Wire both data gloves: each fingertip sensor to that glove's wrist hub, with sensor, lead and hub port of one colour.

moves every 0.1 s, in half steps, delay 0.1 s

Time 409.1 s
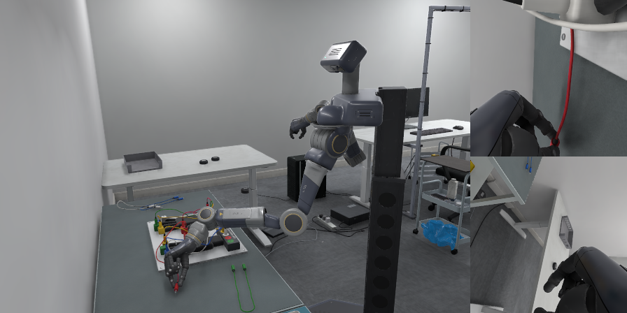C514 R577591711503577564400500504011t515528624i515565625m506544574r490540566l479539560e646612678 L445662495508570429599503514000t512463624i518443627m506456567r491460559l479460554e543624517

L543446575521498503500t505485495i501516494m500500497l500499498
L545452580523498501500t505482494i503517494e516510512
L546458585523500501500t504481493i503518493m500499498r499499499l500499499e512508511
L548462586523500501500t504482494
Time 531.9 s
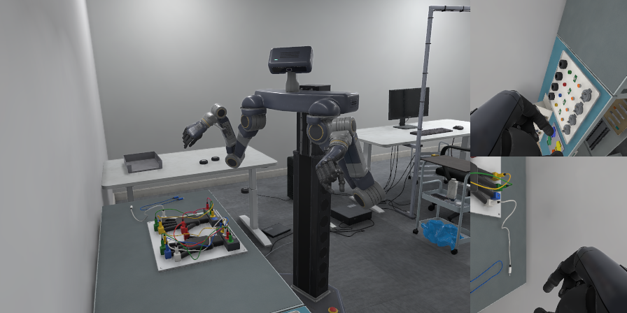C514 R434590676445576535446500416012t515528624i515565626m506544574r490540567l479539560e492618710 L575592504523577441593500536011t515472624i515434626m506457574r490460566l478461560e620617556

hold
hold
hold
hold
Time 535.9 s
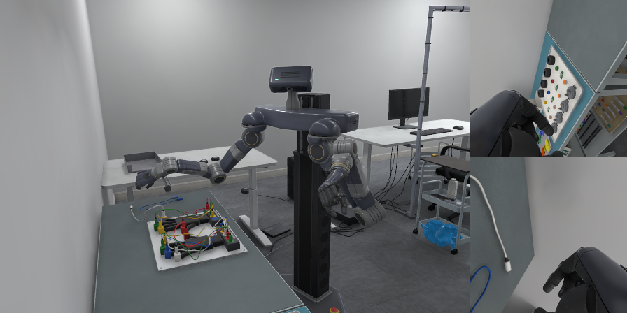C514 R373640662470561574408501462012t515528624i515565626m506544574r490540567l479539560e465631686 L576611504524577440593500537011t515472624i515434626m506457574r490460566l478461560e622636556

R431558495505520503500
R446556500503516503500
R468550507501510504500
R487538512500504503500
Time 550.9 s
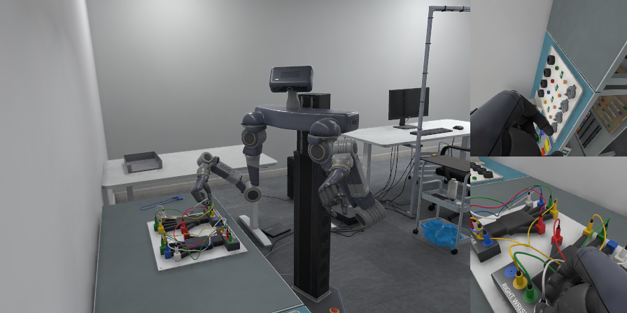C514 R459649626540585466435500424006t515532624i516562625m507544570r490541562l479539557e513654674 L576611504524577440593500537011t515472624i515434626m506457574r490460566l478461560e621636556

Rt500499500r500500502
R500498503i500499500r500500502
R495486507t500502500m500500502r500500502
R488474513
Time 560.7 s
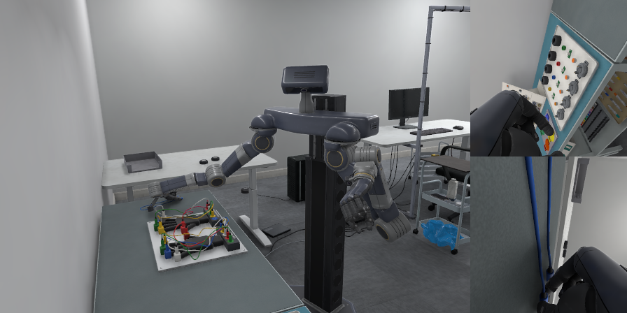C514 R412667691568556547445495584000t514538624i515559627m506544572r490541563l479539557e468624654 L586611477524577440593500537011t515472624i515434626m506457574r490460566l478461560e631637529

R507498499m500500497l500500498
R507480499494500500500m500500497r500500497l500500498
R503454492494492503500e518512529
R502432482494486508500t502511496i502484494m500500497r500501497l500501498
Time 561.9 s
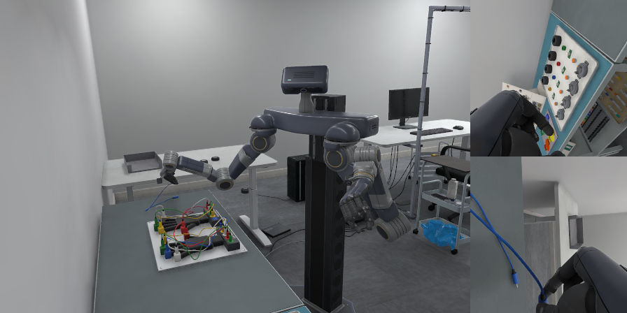C514 R412637674533578553417498555000t514536625i516557627m507545563r490542556l478542551e478632664 L586611477524577440593500537011t515472624i515434626m506457574r490460566l478461560e631636528

R502462460480472510500m500499501r500500501e503498506
R499464460478470509500l501500501
R499468460480470507500
R499472460478472506500
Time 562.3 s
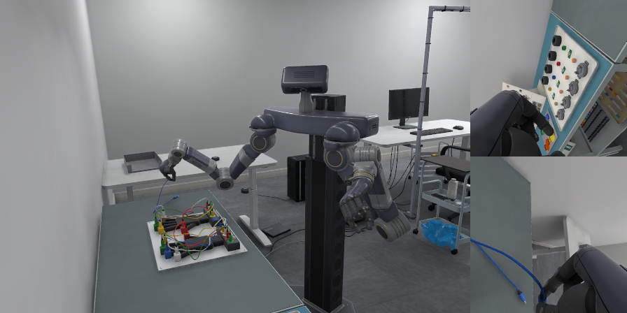C514 R411629665516588545406499535000t514536625i516557627m507544564r490542557l478542551e479632665 L586611477524577440593500537011t515472624i515434626m506457574r490460566l478461560e631636529

R499474460477472504500
R499476460477472504500
R499480460479472503500
R499482460477472502500
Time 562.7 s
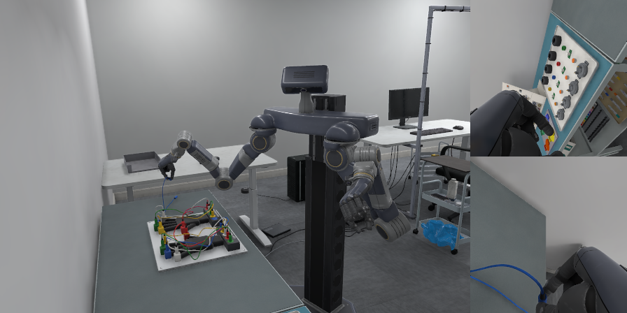C514 R410625656505594533401500517000t514536625i516557627m507544564r490542557l479542552e478632664 L586611477524577440593500537011t515472624i515434626m506457574r490460566l478461560e631636529

R498484462477472502500
R498486462476470500500
R497490460477470499500
R495492461478472496500
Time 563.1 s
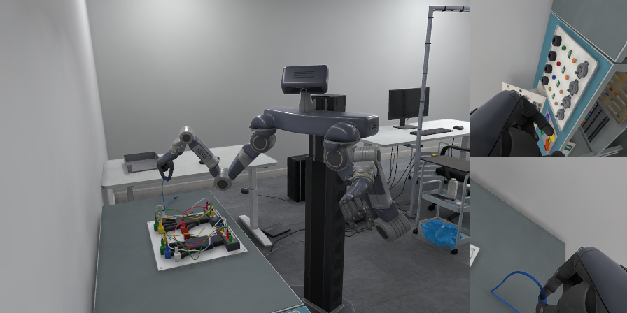C514 R409621646499599515400500491000t514536625i516557627m507544564r490542557l479542552e477631662 L586611477524577440593500537011t515472624i515434626m506457574r490460566l478461560e631636529

R495494461478472496500
R497498460478472496500
R497500460478472493500
R495502461478472493500
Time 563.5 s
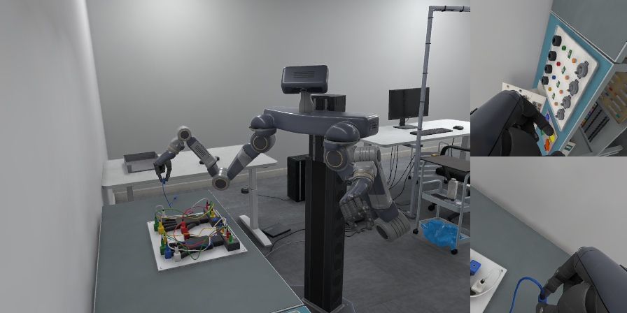C514 R408621636501600498405500470000t514536625i516557627m507544564r490542557l479542552e475631660 L586611477524577440593500537011t515472624i515434626m506457574r490460566l478461560e631636529

R494506463479472492500
R494508463479472489500
R494510460479470489500
R494514460479470489500
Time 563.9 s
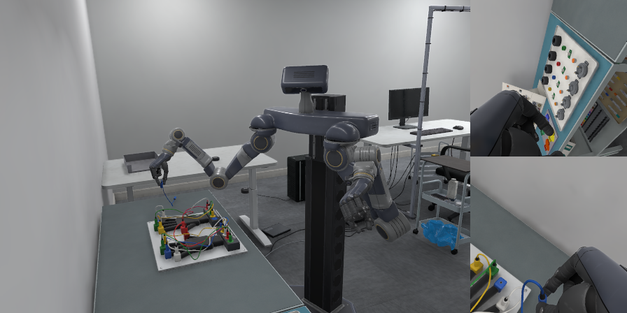C514 R406622626510598483414501450000t514536625i516557627m507544564r490542557l479542552e473629658 L586611477524577440593500537011t515472624i515434626m506457574r490460566l478461560e631636529

R494518463481472488500
R494522463482472486500
R492526461484472485500
R492530461484472485500
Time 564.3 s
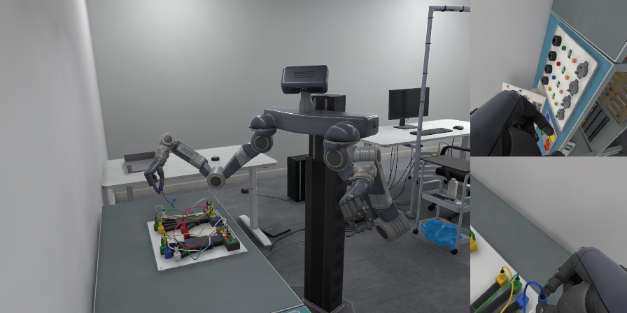C514 R405627617526593474427500431000t514536625i516557627m507544564r490542557l479542552e470627655 L586611477524577440593500537011t515472624i515434626m506457574r490460566l478461560e631636529

R494538463484472485500
R494546463487472485500
R495558470489476485500t502512496i502487495
R496564477492482488500t502514496i502485495l500500499
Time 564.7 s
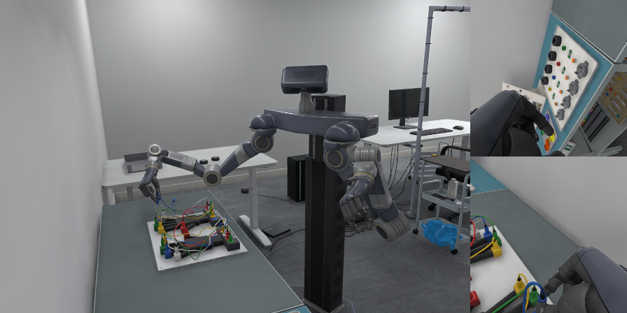C514 R404636608543586471444500417000t514536625i516557627m507544564r490542557l479542552e466622651 L586611477524577440593500537011t515472624i515434626m506457574r490460566l478461560e631636529

R499558487495490494500t502515495i502484494m500501499r500501499
R501544499t502517494i502483494
R503524503t502515495i502484494
Rt502510497i502489497
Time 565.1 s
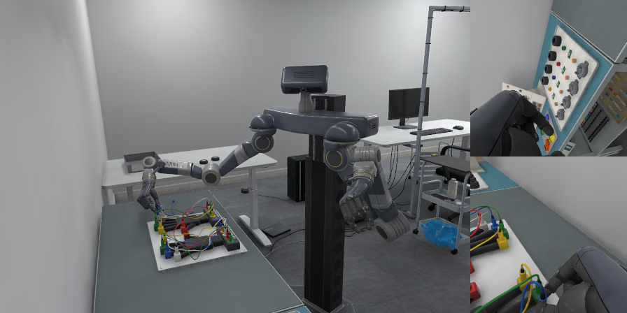C514 R403647606548583471450500414000t514536624i516557627m507545563r490543556l478542551e464620648 L586611477524577440593500537011t515472624i515434626m506457574r490460566l478461560e631636529

Rt502509498i502490497
Rm500499501r500499500l500500501
R501500501t501509497r500499501
R500502500t501510497
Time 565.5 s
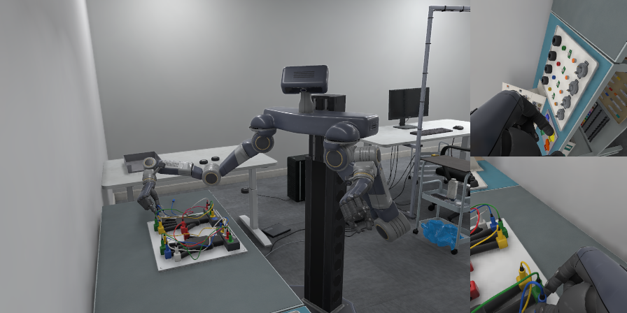C514 R403648606548583471449500414001t515535625i516557627m507545563r490543556l478542551e464621648 L586611477524577440593500537011t515472624i515434626m506457574r490460566l478461560e631636529

R500504500
R500504500499500501500
R501502501
R501500501
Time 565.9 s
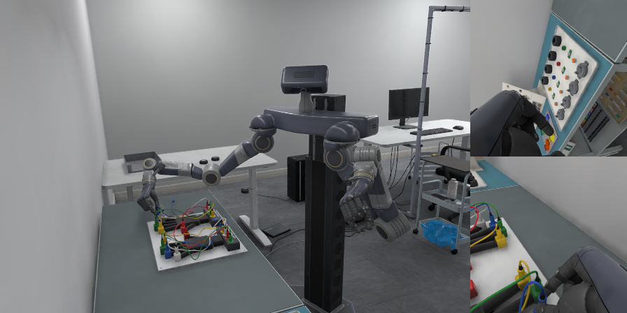C514 R403649606548583471449499414000t514535625i516557627m507544564r490542557l478542552e464621648 L586611477524577440593500537011t515472624i515434626m506457574r490460566l478461560e631636529

hold
hold
R501504501501500501500t501512496i501488496
R501508501t502513496i502487496
R501510501i502486495r500501499l501500499
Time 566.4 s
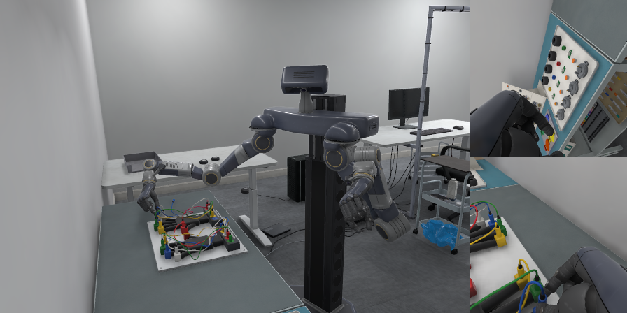C514 R403650606547583471449499414000t514536625i516557627m507544564r490542557l478542552e465621648 L586611477524577440593500537011t515472624i515434626m506457574r490460566l478461560e631636529

R501510499501500499500m500501499
R503512500i502484495
R503512500t502514495i503484494
R503512500t501517494i503481493
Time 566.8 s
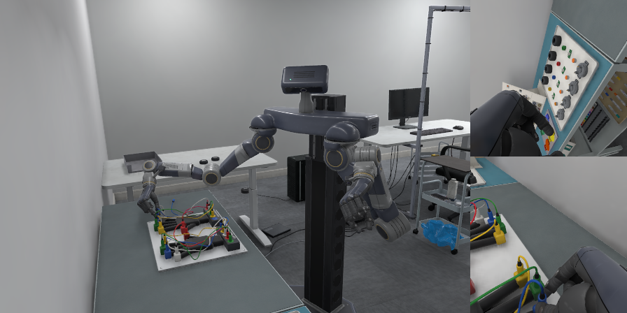C514 R403651606548583472449500414000t515536625i516557627m507545563r490543556l479542551e465621648 L586611477524577440593500537011t515472624i515434626m506457574r490460566l478461560e631636529

R503506500t502520493i504479491
R503500503t502522492i504477490
R503496503t502524491i505475489
Rt502527489i505473487
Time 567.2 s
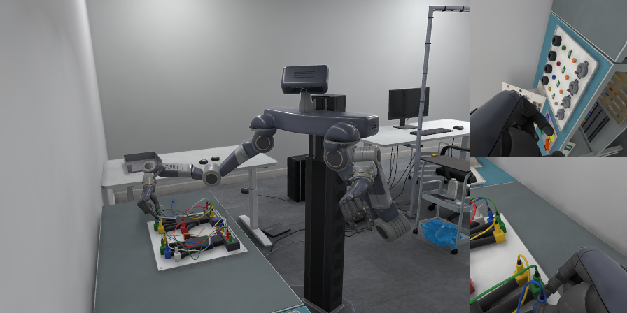C514 R403652606548583472449500414000t515535625i516556626m507545563r490543556l479542551e465621648 L586611477524577440593500537011t515472624i515434626m506457574r490460566l478461560e631637529

R501496501t502520493i503479492r500500499
Rt501514496i502486495
hold
hold
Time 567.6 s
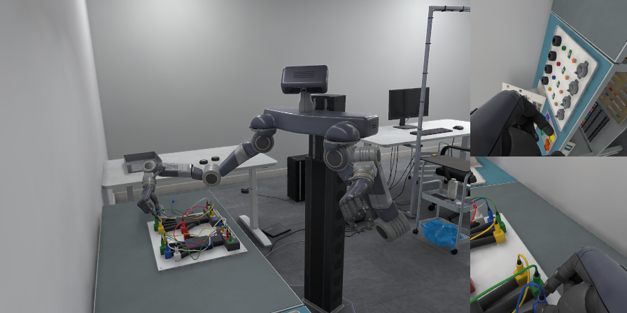C514 R403652606548583472449500414001t514535625i517556627m507545563r490543556l479542551e465621648 L586611477524577440593500537011t515472624i515434626m506457574r490460566l478461560e631636529

hold
R503498500
R503500497t503517495i503483494
R503504497t503517494i503482493
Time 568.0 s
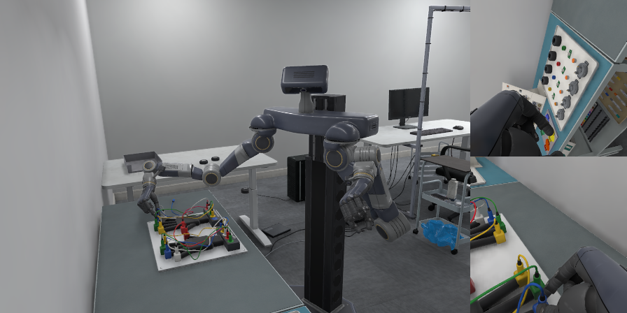C514 R403652606548583472449500414001t513535625i516556626m507545563r490543556l479542551e465621648 L586611477524577440593500537011t515472624i515434626m506457574r490460566l478461560e631636529

R504510499
R503510500t503519493i504480492
Rt502522492i504478491
R501502501t503525491i505475489
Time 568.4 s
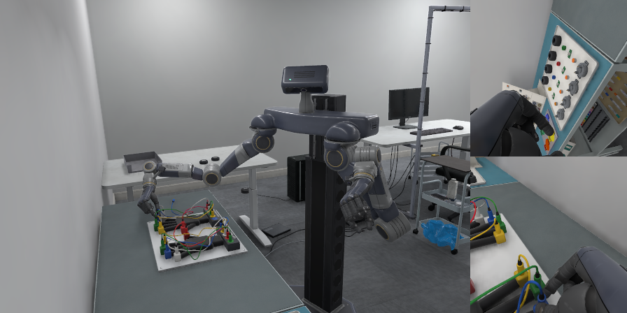C514 R403652606547583472449500414000t515535625i516555626m507545563r490543556l479542551e465621648 L586611477524577440593500537011t515472624i515434626m506457574r490460566l478461560e631636529

R501496501t503528489i506472487
R501494501t503530487i506469485
Rt503528488i506471486
Rt503520493i504479492m500500499l500501500
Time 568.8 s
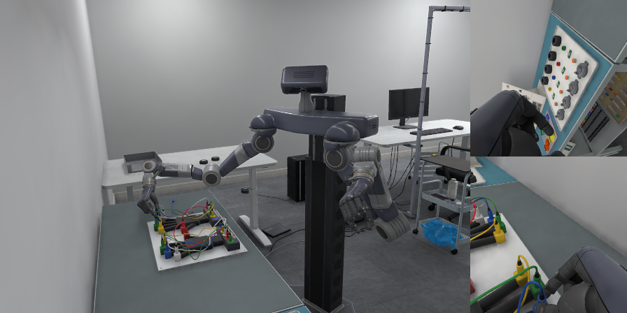C514 R403652606548583472449500414000t514536625i516555626m507545563r490543556l479542551e465621648 L585611477524577440593500537011t515472624i515434626m506457574r490460566l478461560e631637529

Rt502517494i503482493
Rt503520493i504479491
R501490501499500501500i504478491
R503484503t503521493e498496510
R503480503t503522492i504478491l500499500e497494508
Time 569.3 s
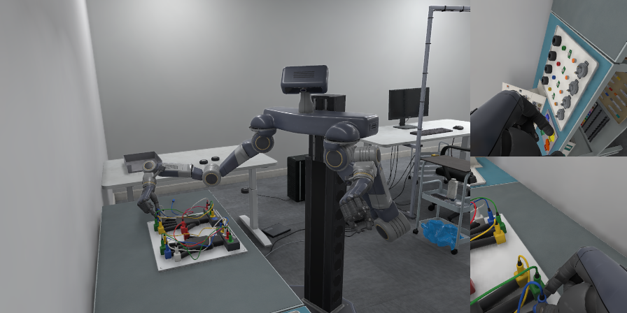C514 R403651606548583472449500414000t514535625i516556626m507545562r490543556l478542551e465621648 L586611477524577440593500537011t515472624i515434626m506457574r490460566l478461560e631636529

R501480501t503519493i503481492
R500476500t502512496i502487495
R501476501t502511497i500488496m500500501
R503484500t504510497
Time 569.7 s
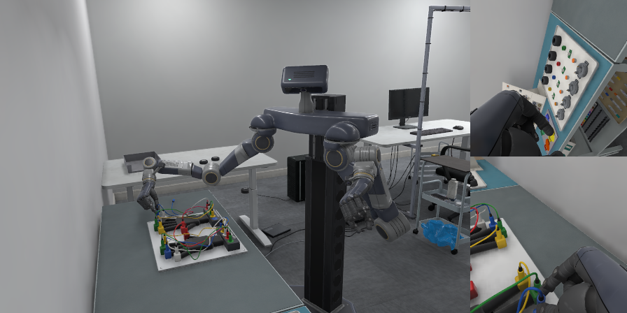C514 R403647606547583472449499414000t513536625i521555627m507545562r490543556l478542551e464620649 L586611477524577440593500537011t515472624i515434626m506457574r490460566l478461560e631636529

Rr500500501l501500501
R501498501i501488496
hold
Rm500499501
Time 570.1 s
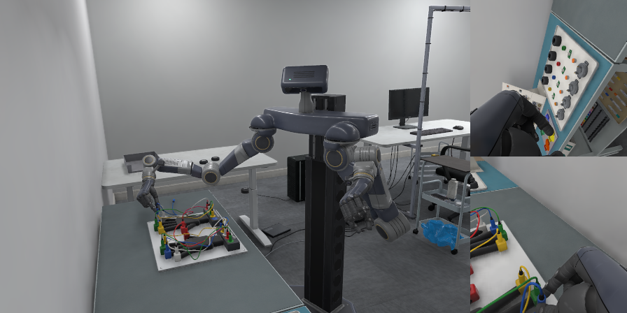C514 R403645606547583472449499414001t515535625i516556627m507545563r490543556l478542551e464619649 L586611477524577440593500537011t515472624i515434626m506457574r490460566l478461560e631636529

R503496500i502489496
R501476501501500501500
R500458503504498504500
R495456510508496515500
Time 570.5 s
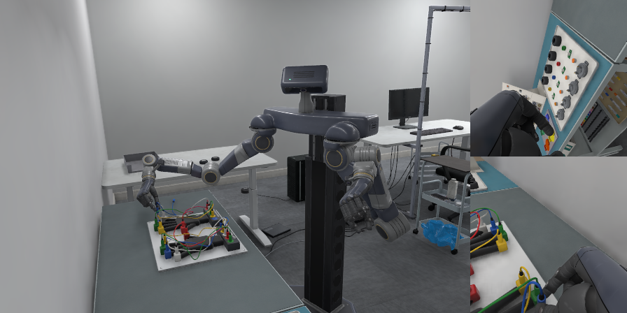C514 R403644606547583472449500414001t515535625i516556626m507544564r490543557l479542551e464619649 L586611477524577440593500537011t515472624i515434626m506457574r490460566l478461560e631636529

R492464515512494522500
R489476521514492528500
R486486523515490529500
R486494523517490531500
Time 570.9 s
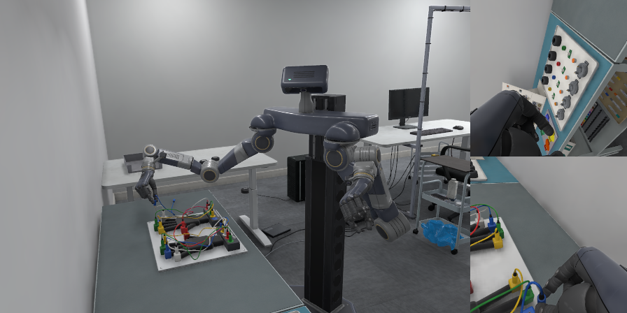C514 R400636610535592481453499412001t515535625i516556626m507544564r490543557l479542551e463617651 L586611477524577440593500537011t515472624i515434626m506457574r490460566l478461560e631636529

R486498523515490532500
R487502525514490531500
R486502526512490532500t500511497l500500501
R486504526512490532500
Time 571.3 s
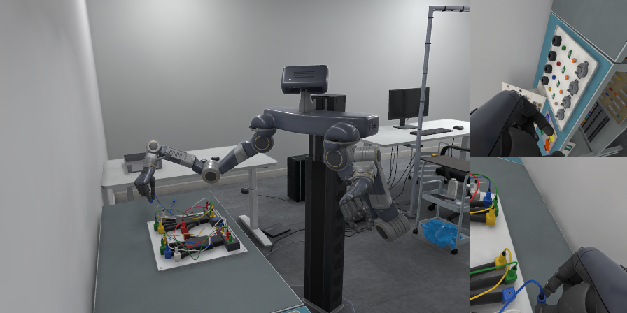C514 R396636615513599494460500408001t515535625i516556626m507544564r490543557l479542551e464619653 L586611477524577440593500537011t515472624i515434626m506457574r490460566l478461560e631636529

R487506528512492532500
R486506526512492532500
R484508527511490533500
R486510526511490533500
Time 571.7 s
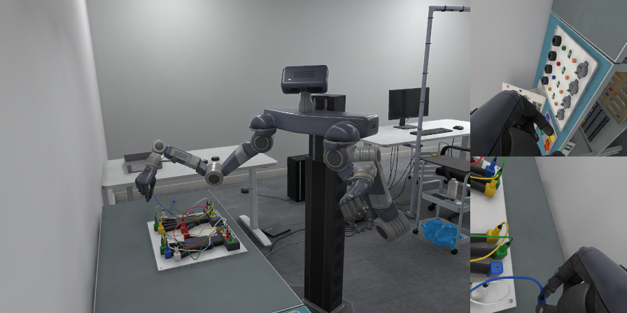C514 R391637622488599504467500406001t514535625i516556626m507544564r490543557l478542552e468623656 L586611477524577440593500537011t515472624i515434626m506457574r490460566l478461560e631636529

R487512528511490533500
R486514529508490533500
R486514529508492533500
R484516527508492533500e532528515
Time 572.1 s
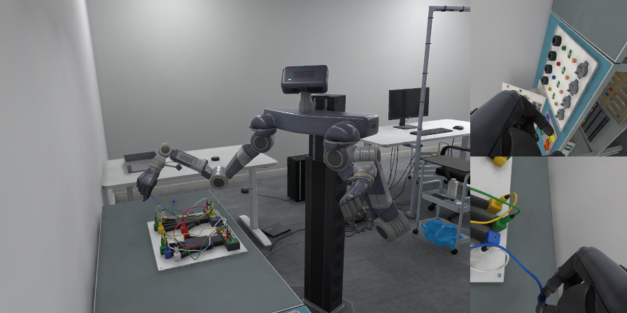C514 R387640628463592510474500403001t514535625i516556626m507544564r490543557l478542552e474629659 L586611477524577440593500537011t515472624i515434626m506457574r490460566l478461560e631636529

R486518529508490533500
R486520529507490534500
R486522526507490534500
R486526526505490536500
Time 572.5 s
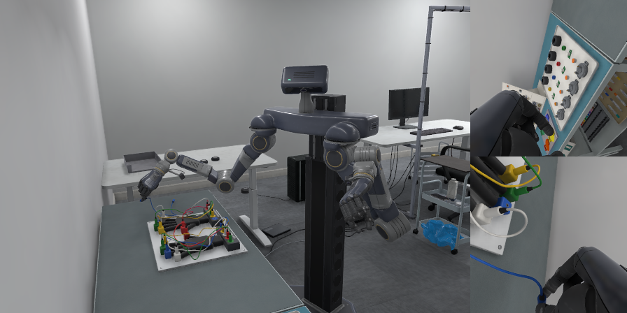C514 R382643634440579511481500402001t514535625i516556626m507544564r490543557l478542552e481636661 L586611477524577440593500537011t515472624i515434626m506457574r490460566l478461560e631636529

R486530526504490534500
R487540525504492531500
R490550519503492527500
R495550512502496517500
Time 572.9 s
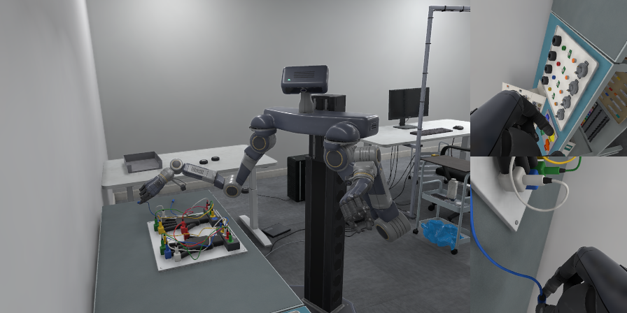C514 R378650639421561509488500401001t514535625i516556626m507544564r490543557l478542552e490642660 L586611477524577440593500537011t515472624i515434626m506457574r490460566l478461560e631636529

R500540506
R501522501
hold
Rt502511497i501489497
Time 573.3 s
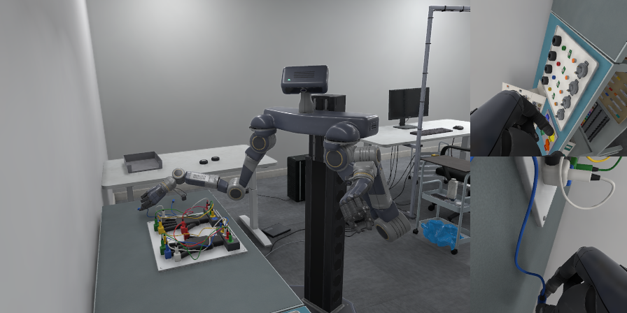C514 R377658641417555508490500400001t514535625i516556626m507544564r490543557l478542552e494644659 L586611477524577440593500537011t515472624i515434626m506457574r490460566l478461560e631636529

hold
R501500501
R497510500
R493522501
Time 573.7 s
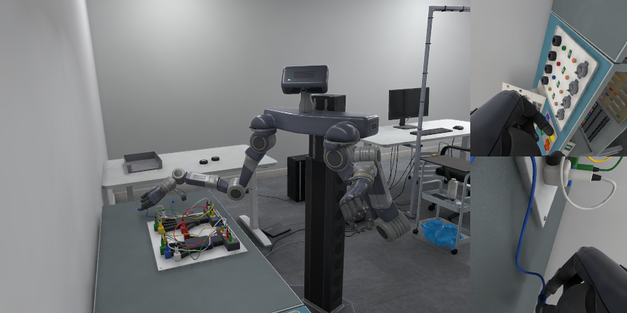C514 R377658641417555508490500400001t514535625i516556627m507544564r490543557l478542552e494644659 L586611477524577440593500537011t515472624i515434626m506457574r490460566l478461560e631636529

R491526502
R491524502
R494518503
R497514500
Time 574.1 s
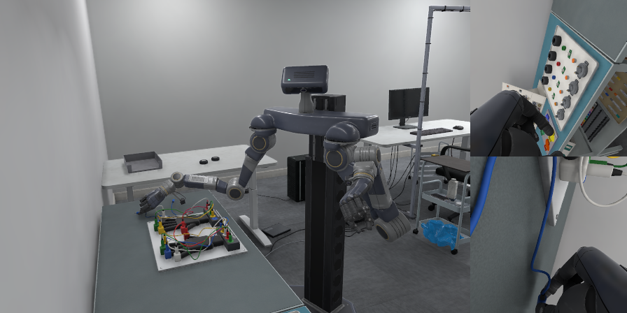C514 R375664641417555508490500400001t515535625i516556627m507544564r490543557l478542552e493644658 L586611477524577440593500537011t515472624i515434626m506457574r490460566l478461560e631636529

R499510501
R499504501
hold
hold
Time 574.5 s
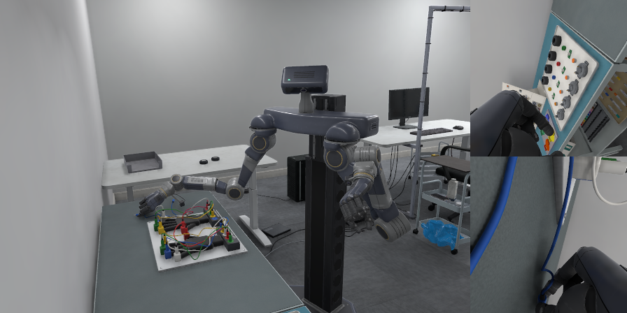C514 R374666641417555508490500400001t515535625i516556627m507544564r490543557l478542552e492644658 L586611477524577440593500537011t515472624i515434626m506457574r490460566l478461560e631636529

Rm500500501r500499501
Rt501507498i501493498m500500503r500499502l501499501
Rt501499499i500502499m500500506r500497504l501498503
Rt500494499i499510499m500500506r500499504l501498506
Rt500494499i499509498m499500506r500499503
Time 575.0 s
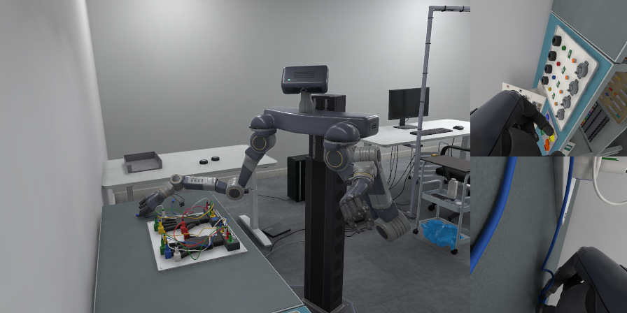C514 R374666641417555508490500400002t515533625i516558626m507544568r490541560l479540554e492644658 L586611477524577440593500537011t515472624i515434626m506457574r490460566l478461560e631636529

Rt500494500i499508499m499500502r500500502
Rt501498500i500503500m500500502r500500502l500500502
Ri500501500m500500502r500500502
Rr500500502
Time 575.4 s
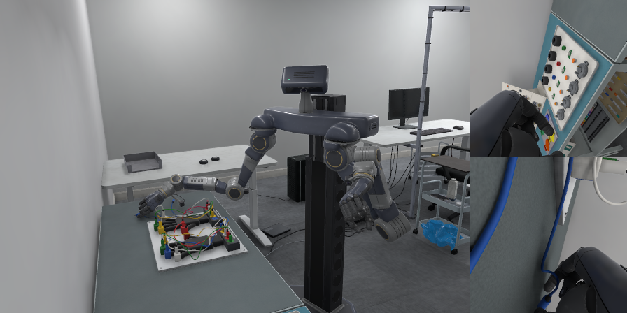C514 R374666641417555508490500400012t515528624i515566625m506544573r490541563l479539559e492644658 L586611477524577440593500537011t515472624i515434626m506457574r490460566l478461560e631636529

R503496500i500499500m500499501r500500502
R506492500
R508482500
R510474499
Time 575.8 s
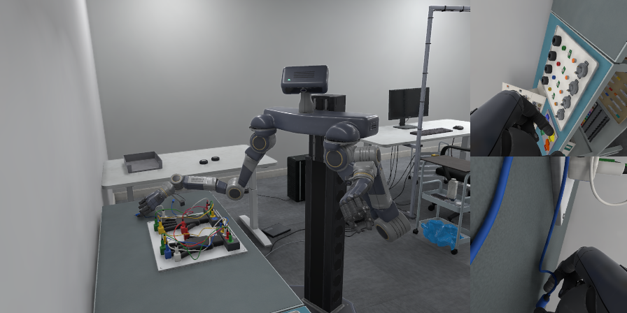C514 R374665641417555508490500400011t515528624i515565625m506543574r490541565l479539559e492644658 L586611477524577440593500537011t515472624i515434626m506457574r490460566l478461560e631636529

R511472501
R511474501
R508480500
R506486500
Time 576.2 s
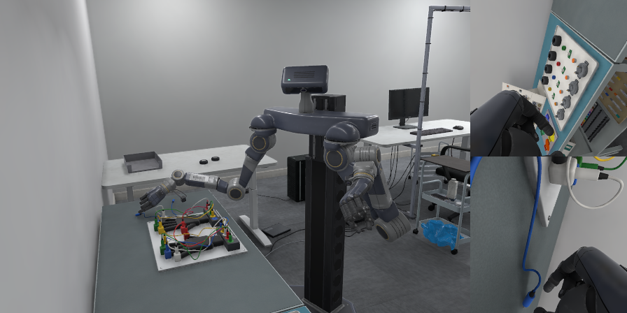C514 R376660641417555508490500400011t515528624i515565625m506543574r490541565l479539559e493644659 L586611477524577440593500537011t515472624i515434626m506457574r490460566l478461560e631636529

hold
hold
hold
R501486501
R503476500
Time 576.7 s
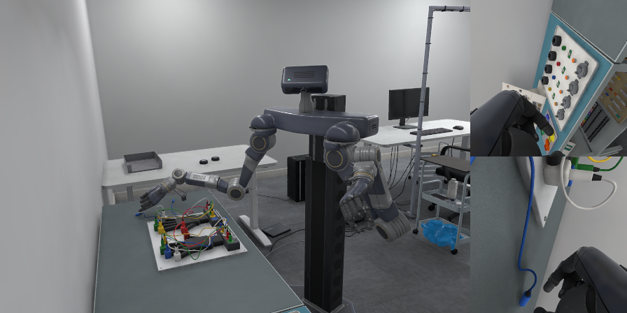C514 R377659641417555508490500400011t515528624i515565625m506543574r490541565l479539559e494645659 L586611477524577440593500537011t515472624i515434626m506457574r490460566l478461560e631636529

R503482500
hold
hold
R501498501
R501490501e500488506 L501490501e500490500
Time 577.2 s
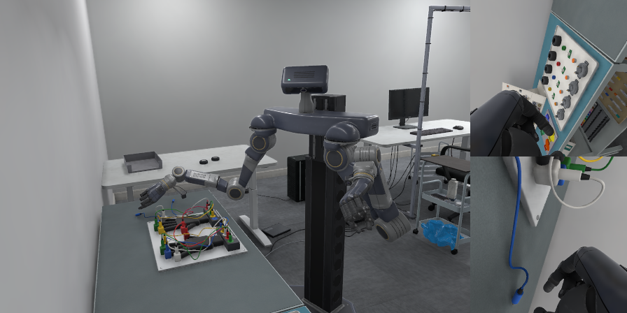C514 R377655641417555508490500400011t515528624i515565625m506543574r490541565l479539559e493644659 L586611477524577440593500537011t515472624i515434626m506457574r490460566l478461560e631636529

R501474501e500474506 L503474500e500474500
R501458501e499462501 L503460500e500460497
R501450501e497458500 L501450501e502452490
R500450500e497456500 L501450501e503450489
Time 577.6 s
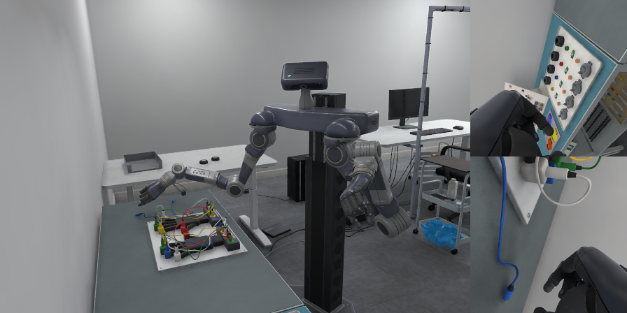C514 R377650641417555508490500400011t515528624i515565625m506543574r490541565l479539559e493639660 L586605477524577440593500537011t515472624i515434626m506457574r490460566l478461560e631631528

R501452499e499458501 L501454501e503454495
R503456500e500460500 L503458500e500458500
R501460501e500460500 L503460500e499462501
R501468501e501462499 L501468501e495470510
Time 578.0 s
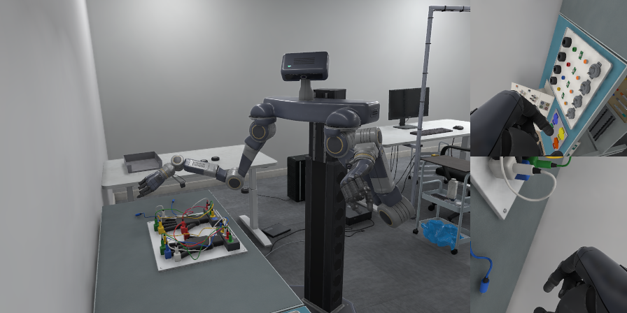C514 R377641641417555508490500400011t515528624i515565625m506543574r490541565l479539559e493630660 L586596477524577440593500537011t515472624i515434626m506457574r490460566l478461560e632621527

R501482501e501472499 L501484501e493484517
hold
hold
hold
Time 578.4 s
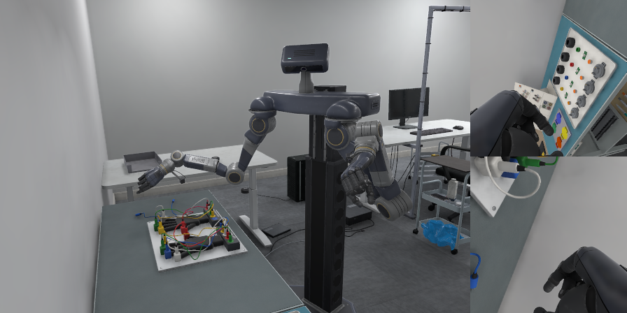C514 R377635641417555508490500400011t515528624i515565625m506543574r490541565l479539559e493624660 L586591477524577440593500537011t515472624i515434626m506457574r490460566l478461560e631617529

hold
R503514500500504500500
R503534497500512500500
R503552495500518500500
